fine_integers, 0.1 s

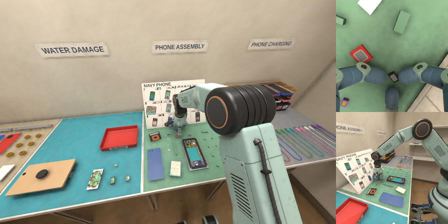R 542 48 2, 4 -1 -100, 99 -14 4, 20, tips 0 -18 132, 15 9 133, -16 9 132. Base. Camera 64 196 576, 76 -12 -64, -16 -99 0
54172,4783,187,23432,20360,385,1979,0,-1794,13236,1529,897,13252,-1568,885,13233,0,0,0

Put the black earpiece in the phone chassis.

54172,4782,-113,23428,20362,388,1996,0,-1814,13250,1550,920,13268,-1598,891,13250,-18,-19,1
